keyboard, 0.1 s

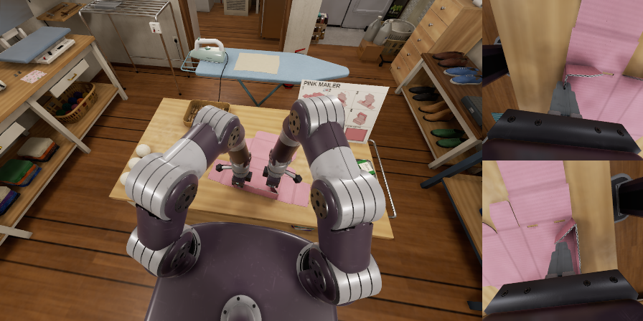R 135 765 366, 0 100 1, -29 1 -96, 0. L -1 790 378, 0 100 0, 30 0 95, 2. Base. Camera 849, 0 84 54, 100 0 0

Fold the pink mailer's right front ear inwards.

R> d18 w10 L> x2
